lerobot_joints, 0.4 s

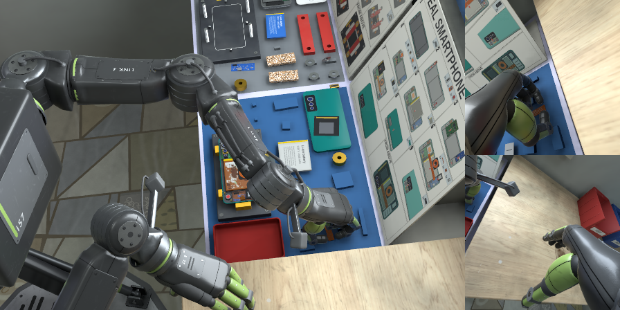R joints 99 43 -68 110 -108 98 -118, 491 -155 175, 0 0 -100, 100 0 0, 96, tips 15 -12 123, 21 106 124, 4 106 125, -13 107 122, -28 104 102. L joints 88 12 -87 65 50 -84 79, 651 82 -3, 0 -1 -100, -91 -42 1, 6, tips 18 -31 107, 18 -60 108, 7 -45 63, -10 -43 56, -22 -42 51. Torso joints 262. Base. Camera 740 -680 1264, -20 58 -79, 97 20 -9
{"right_j1.pos": 99.2, "right_j2.pos": 43.3, "right_j3.pos": -68.2, "right_j4.pos": 109.9, "right_j5.pos": -108.3, "right_j6.pos": 98.2, "right_j7.pos": -118.5, "right_grip.pos": 100, "right_thumb_x.pos": 14.9, "right_thumb_y.pos": -12.0, "right_thumb_z.pos": 123.1, "right_index_x.pos": 21.1, "right_index_y.pos": 105.6, "right_index_z.pos": 124.2, "right_middle_x.pos": 3.9, "right_middle_y.pos": 106.3, "right_middle_z.pos": 125.3, "right_ring_x.pos": -12.5, "right_ring_y.pos": 106.7, "right_ring_z.pos": 121.6, "right_little_x.pos": -28.2, "right_little_y.pos": 104.4, "right_little_z.pos": 102.2, "left_j1.pos": 87.6, "left_j2.pos": 12.3, "left_j3.pos": -86.7, "left_j4.pos": 65.3, "left_j5.pos": 50.4, "left_j6.pos": -84.1, "left_j7.pos": 79.3, "left_grip.pos": 7, "left_thumb_x.pos": 17.6, "left_thumb_y.pos": -31.1, "left_thumb_z.pos": 106.7, "left_index_x.pos": 18.1, "left_index_y.pos": -59.8, "left_index_z.pos": 107.7, "left_middle_x.pos": 6.6, "left_middle_y.pos": -44.9, "left_middle_z.pos": 62.8, "left_ring_x.pos": -10.1, "left_ring_y.pos": -43.3, "left_ring_z.pos": 55.6, "left_little_x.pos": -21.8, "left_little_y.pos": -41.5, "left_little_z.pos": 51.1, "t1.pos": 262.3, "forward.pos": 0.0, "left.pos": 0.0, "turn_left.pos": 0.0}

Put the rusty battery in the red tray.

{"right_j1.pos": 99.2, "right_j2.pos": 43.3, "right_j3.pos": -68.2, "right_j4.pos": 109.9, "right_j5.pos": -108.3, "right_j6.pos": 98.2, "right_j7.pos": -118.5, "right_grip.pos": 100, "right_thumb_x.pos": 14.9, "right_thumb_y.pos": -12.0, "right_thumb_z.pos": 123.1, "right_index_x.pos": 21.1, "right_index_y.pos": 105.6, "right_index_z.pos": 124.3, "right_middle_x.pos": 3.9, "right_middle_y.pos": 106.3, "right_middle_z.pos": 125.3, "right_ring_x.pos": -12.6, "right_ring_y.pos": 106.7, "right_ring_z.pos": 121.6, "right_little_x.pos": -28.2, "right_little_y.pos": 104.3, "right_little_z.pos": 102.2, "left_j1.pos": 88.6, "left_j2.pos": 12.2, "left_j3.pos": -86.0, "left_j4.pos": 65.4, "left_j5.pos": 50.8, "left_j6.pos": -85.1, "left_j7.pos": 78.8, "left_grip.pos": 5, "left_thumb_x.pos": 18.2, "left_thumb_y.pos": -32.9, "left_thumb_z.pos": 107.3, "left_index_x.pos": 18.1, "left_index_y.pos": -60.8, "left_index_z.pos": 107.7, "left_middle_x.pos": 6.6, "left_middle_y.pos": -43.9, "left_middle_z.pos": 68.8, "left_ring_x.pos": -10.1, "left_ring_y.pos": -41.3, "left_ring_z.pos": 59.6, "left_little_x.pos": -21.8, "left_little_y.pos": -40.5, "left_little_z.pos": 52.1, "t1.pos": 262.3, "forward.pos": 0.0, "left.pos": 0.1, "turn_left.pos": 0.0}
